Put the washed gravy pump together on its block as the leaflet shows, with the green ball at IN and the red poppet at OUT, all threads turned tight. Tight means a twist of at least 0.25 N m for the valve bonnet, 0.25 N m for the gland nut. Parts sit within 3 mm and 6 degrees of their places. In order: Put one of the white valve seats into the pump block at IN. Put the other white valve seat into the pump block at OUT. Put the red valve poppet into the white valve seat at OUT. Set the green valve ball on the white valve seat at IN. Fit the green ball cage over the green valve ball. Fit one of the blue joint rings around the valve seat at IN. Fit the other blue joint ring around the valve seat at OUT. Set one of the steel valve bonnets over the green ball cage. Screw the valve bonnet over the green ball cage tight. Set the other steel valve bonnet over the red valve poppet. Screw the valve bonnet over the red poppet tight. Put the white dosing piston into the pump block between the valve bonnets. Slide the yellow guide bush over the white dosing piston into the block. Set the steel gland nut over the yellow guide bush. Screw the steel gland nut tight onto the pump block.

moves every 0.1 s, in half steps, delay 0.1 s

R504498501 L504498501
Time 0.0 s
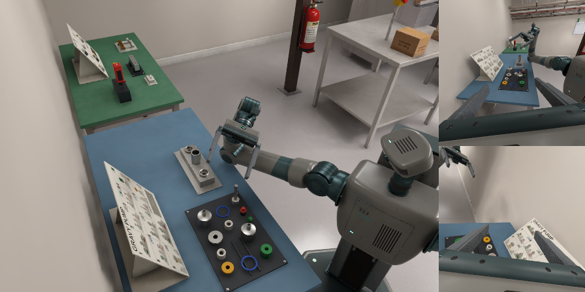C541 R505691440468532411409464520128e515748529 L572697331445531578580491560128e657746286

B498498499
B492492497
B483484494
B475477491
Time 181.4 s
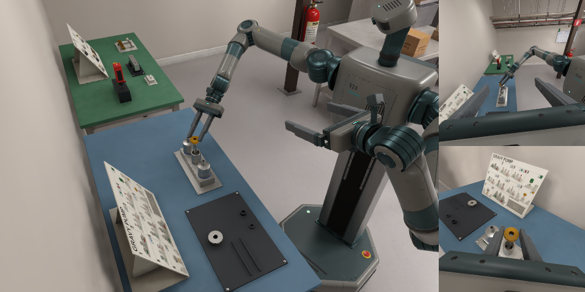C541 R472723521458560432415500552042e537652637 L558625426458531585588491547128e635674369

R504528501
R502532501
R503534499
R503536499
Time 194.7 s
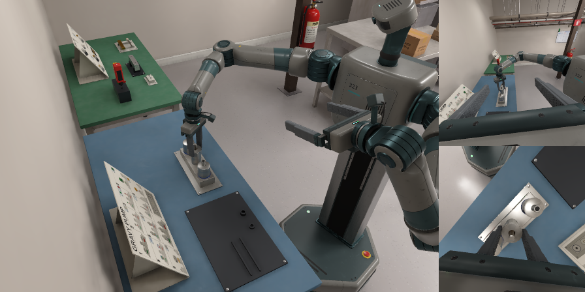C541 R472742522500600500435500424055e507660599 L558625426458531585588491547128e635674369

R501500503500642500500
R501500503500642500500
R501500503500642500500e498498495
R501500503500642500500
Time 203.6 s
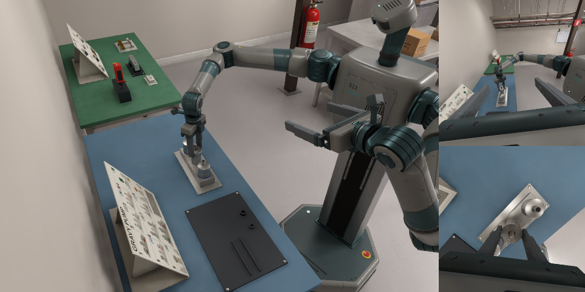C541 R472744522500600500565500576056e507662599 L558625426458531585588491547128e635674369

R504498501500640500500
R504498501500640500500
R504498501500614500500
R502498501500570500500
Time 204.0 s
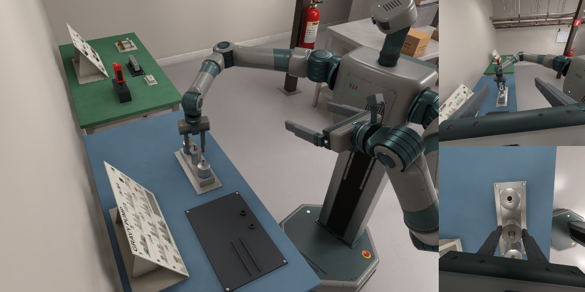C541 R472744522500600500600500507056e508662599 L558625426458531585588491547128e635674369

hold
R502496501500510500500
hold
hold
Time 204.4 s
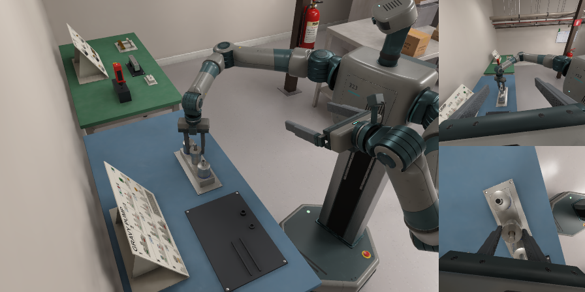C541 R472744522500600500600500494056e508662599 L558625426458531585588491547128e635674369

hold
R502496501500500500511
hold
hold
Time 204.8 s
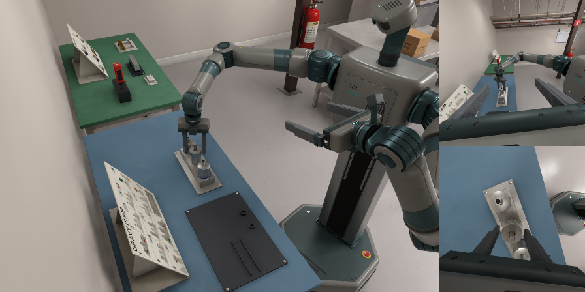C541 R472744523500600500600500493067e508662599 L558625426458531585588491547128e635674369

hold
R504498499500492500500
R504498499500454500500
R503498499500410500500e496496492
R503498499499378502500
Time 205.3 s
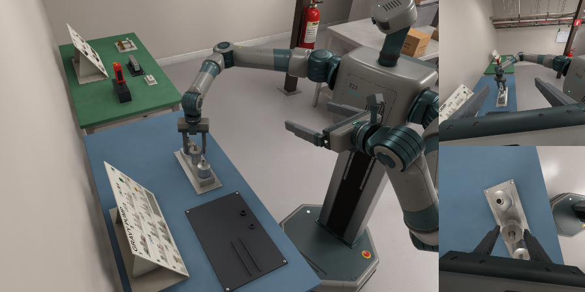C541 R472744523500600500600500507067e508662599 L558625426458531585588491547128e635674369

R503496499499364502500
R504498501501360503500
R504498501502360501500e496498492
R502498501502362501500
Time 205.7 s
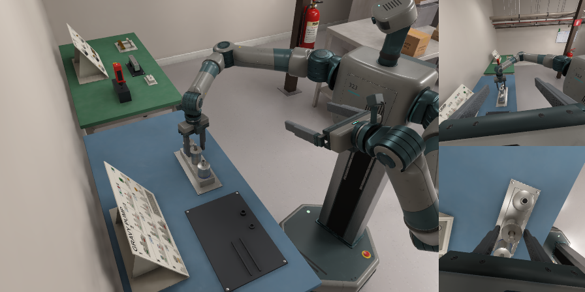C541 R472744522500600500565500576067e508662599 L558625426458531585588491547128e636674369

R503496499500362500500
R503496499500360500500
R503496499500360500500e498498495
R504498501500360500500
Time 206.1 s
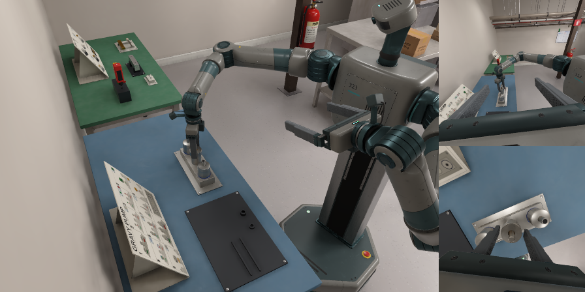C541 R472744522500600500489500599067e507661599 L558625426458531585588491547128e636674369

R502498501500362500500
R502498501500362500500
R503496499500362500500e496498492
R504496499500360500500
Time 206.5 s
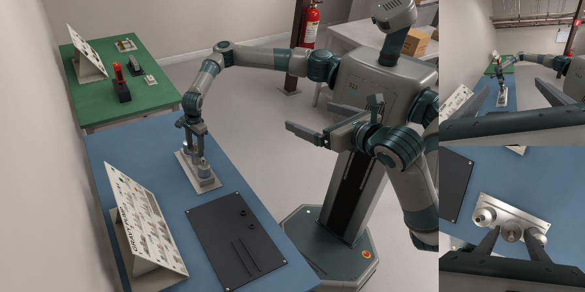C541 R472744523500600500420500560067e507661599 L558625426458531585588491547128e636674369

R504496499500360500500
R504498501500360500500e496498492
R502498501500362500500
R502498501500362500500
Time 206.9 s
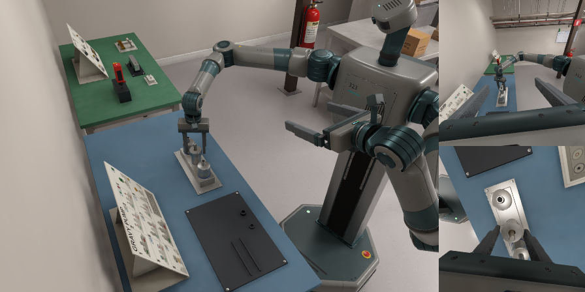C541 R472744522500600500402500481067e507660599 L558625426458531585588491547128e636674369

R503496499499362502500
R503496499499360502500e496498492
R503496499500360500500
R503498499502360501500
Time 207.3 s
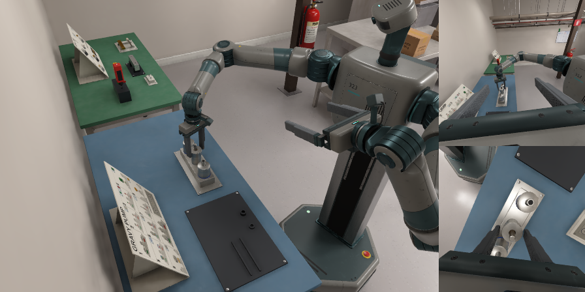C541 R472744522500600500438500421067e507660599 L558625426458531585588491547128e636674369

R503498499502360501500
R504498501502362501500e496496492
R504496501500362500500
R502496501500362500500
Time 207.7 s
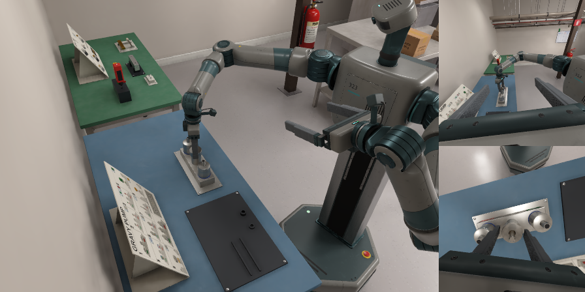C541 R472744522500600500526500403067e507659599 L558625426458531585588491547128e635674369

R502498501500368500500
R502498501500406500500
R504498499500450500500
hold
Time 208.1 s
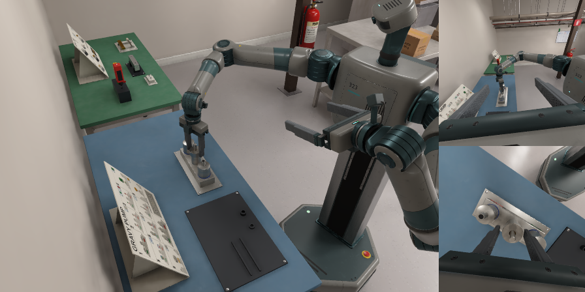C541 R472744522500600500581500442067e507660599 L558625426458531585588491547128e636674369

R504498499502496501460
R502498501501500503460
R502496501499500502460
R502496501499500502490
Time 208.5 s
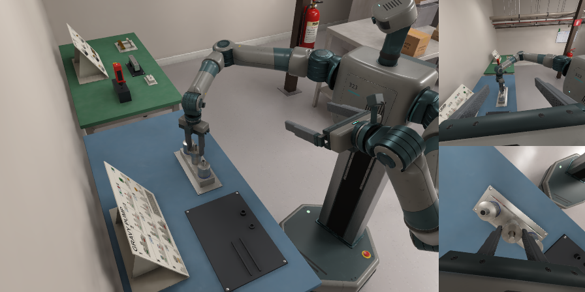C541 R472744522500600500584500445055e507660599 L558625426458531585588491547128e636674369

R502496501500508500490
R502498501500546500490
R502498501500590500500e496498492
R500498500500622500500
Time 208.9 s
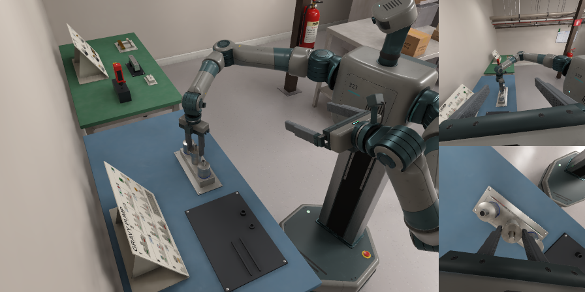C541 R472744522500600500575500434055e507660599 L558625426458531585588491547128e636674369

R500498500500636500500
R500498500500640500500
R499498502500640500500
R499498502500640500500e498498495
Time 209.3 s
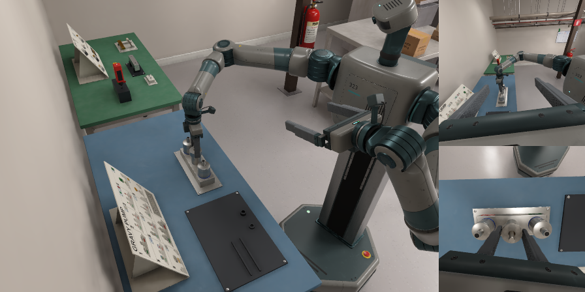C541 R473744522500600500517500402055e507660599 L558625426458531585588491547128e636674369

R499498502500640500500
R499498502500642500500
R501498503500642500500
R501498504502642501500
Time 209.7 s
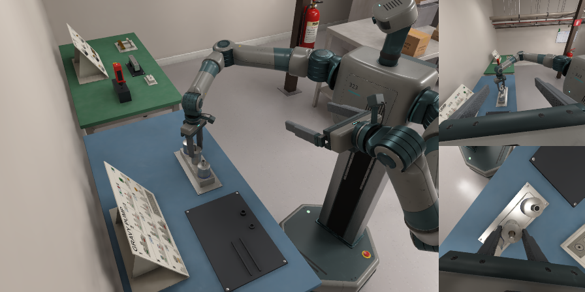C541 R472744522500600500432500427055e507660599 L558625426458531585588491547128e636674369

R501498504502640501500
R501498504502640501500e498500495
R501498504500640500500
R502498505500642500500
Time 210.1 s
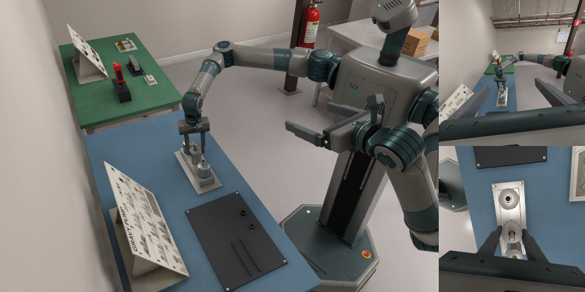C541 R472744522500600500400500500055e507661599 L558625426458531585588491547128e636674369

R502498505500642500500
R502498505500642500500e496500492
R503498503500640500500
R503498503501640498500
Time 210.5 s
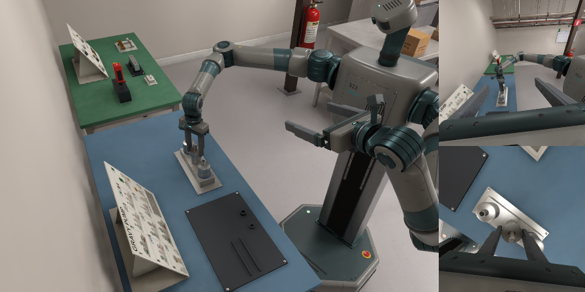C541 R472744522500600500425500566055e507661599 L558625426458531585588491547128e636674369

R503498503501640498500
R503498503500640500500
R503498503500642500500e498498495
R503498503500642500500
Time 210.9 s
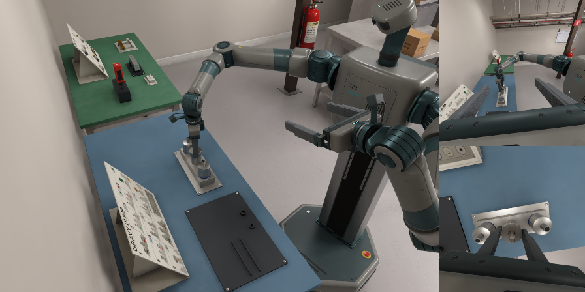C541 R472744522500600500508500600055e507661599 L558625426458531585588491547128e635674369

R504498501500642500500
R504498501500640500500
R504498501500640500500
R504498501498638499500
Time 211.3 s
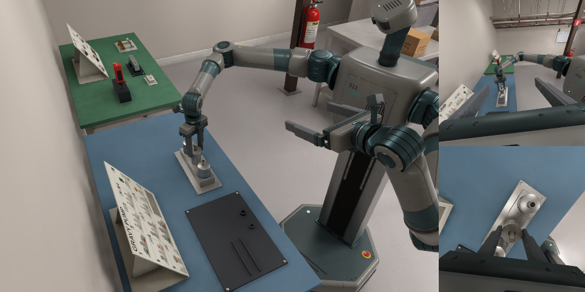C541 R472744522500600500579500562055e507662599 L558625426458531585588491547128e635674369

R504498501499632502500
R504498501499594502500
R502498501500550500500
hold
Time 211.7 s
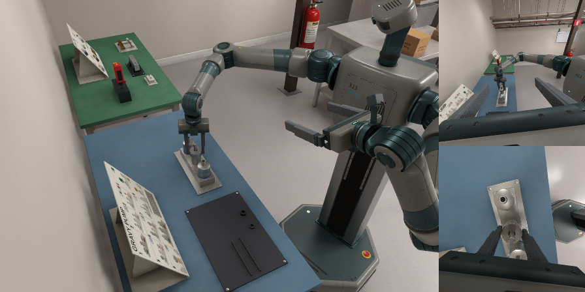C541 R472744522500600500600500498055e508663599 L558625426458531585588491547128e635674369

hold
hold
hold
R502496501500500500511
hold
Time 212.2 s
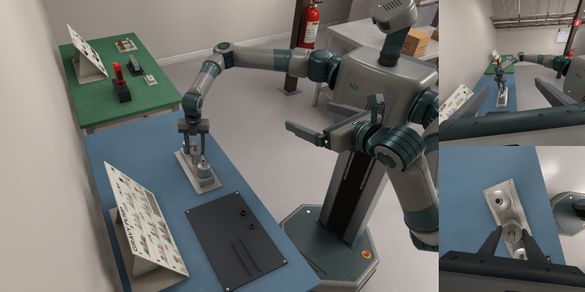C541 R472744522500600500600500494055e508663599 L558625426458531585588491547128e635674369

hold
hold
R504498499499476502500e496496492
R504498499499434502500
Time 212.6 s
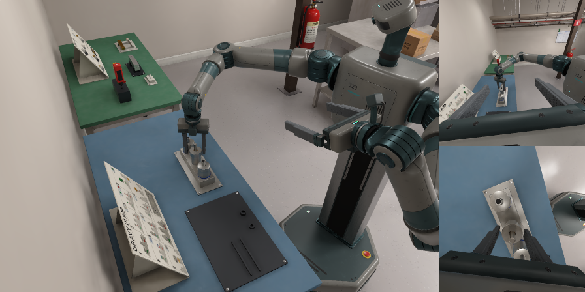C541 R472744523500600500600500494066e508662599 L558625426458531585588491547128e635674369

R503498499500396500500
R503498499500374500500
R503498499502368501500e496498492
R504496501500366500500
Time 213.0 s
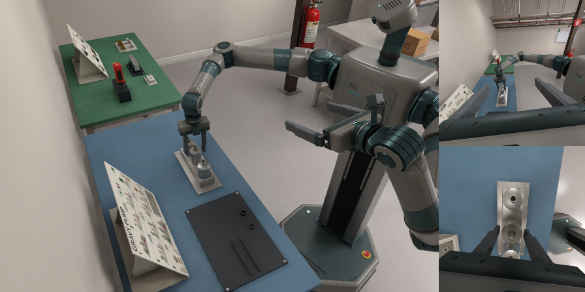C541 R472744522500600500586500551066e507662599 L558625426458531585588491547128e636674369

R504496501500366500500
R504498501500366500500
R503498499499366502500e496498492
R503498499499366502500
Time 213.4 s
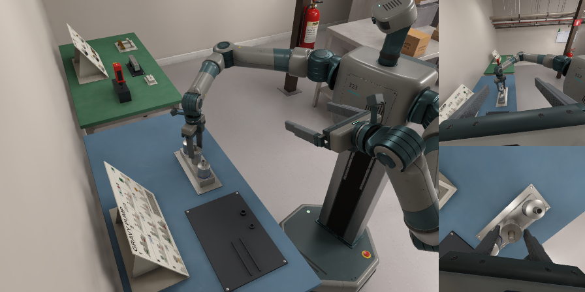C541 R472744522500600500524500597066e507662599 L558625426458531585588491547128e636674369

R503496499500366500500
R502496501500366500500
R502496501500366500500
R502498501500366500500e496496492
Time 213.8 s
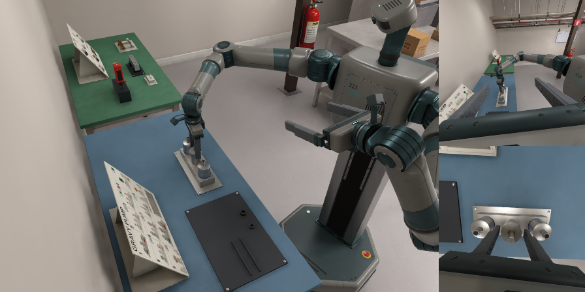C541 R472744522500600500448500585066e507661599 L558625426458531585588491547128e636674369

R504496499500366500500
R503496499499366502500
R504498499499390502500
R504498501500432500500
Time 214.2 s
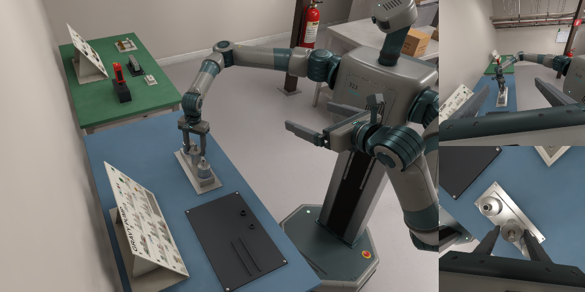C541 R472744522500600500403500523066e507661599 L558625426458531585588491547128e636674369

hold
hold
R503498499500498500460
R503498499500500500460
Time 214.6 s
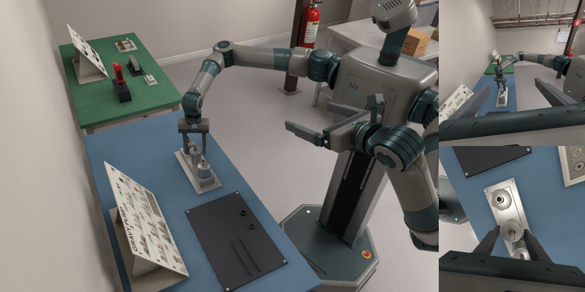C541 R472744523500600500400500503066e507661599 L558625426458531585588491547128e636674369

R503498499499500502460
R503498499499500502490
R503498499499522502490
R503498499500562500490
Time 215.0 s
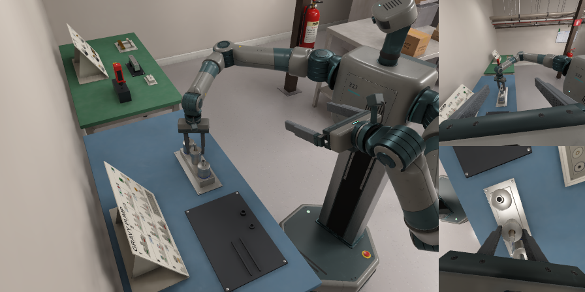C541 R472744523500600500400500505056e507661599 L558625426458531585588491547128e636674369

R503498499500600500500e496500492
R503498499500620500500
R500498500500624500500
R500498500500626500500
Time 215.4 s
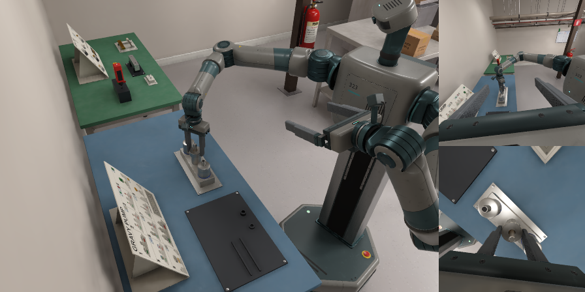C541 R473744522500600500422500563056e507661599 L558625426458531585588491547128e635674369

R500498500500626500500
R500498500500628500500e496498492
R500498500499628502500
R499498502499628502500
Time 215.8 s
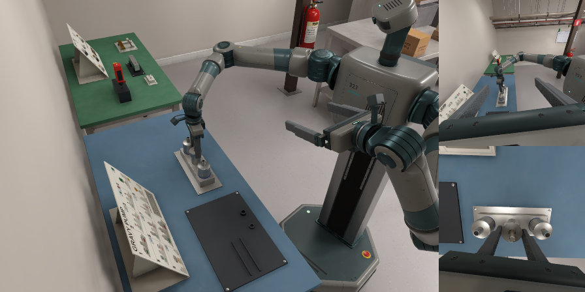C541 R473744522500600500477500597056e507661599 L558625426458531585588491547128e635674369

R499498502499626502500
R499498502500626500500
R499498504500620500500
R499498504500606500500
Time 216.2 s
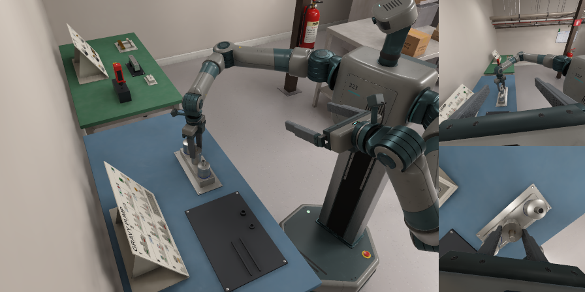C541 R473745522500600500556500583056e507662599 L558625426458531585588491547128e636674369

R499498504500594500500e496498492
R501498504502588501500
R501498504502572501500
R501498503502546501500
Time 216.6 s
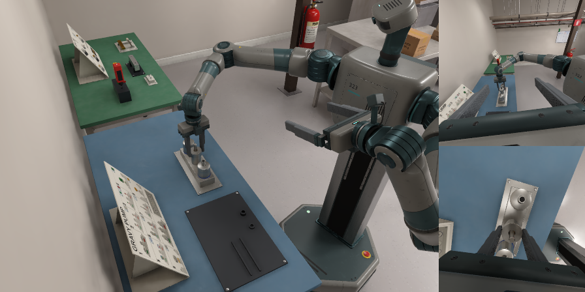C541 R472745522500600500590500544055e507662599 L558625426458531585588491547128e635674369

hold
hold
hold
hold
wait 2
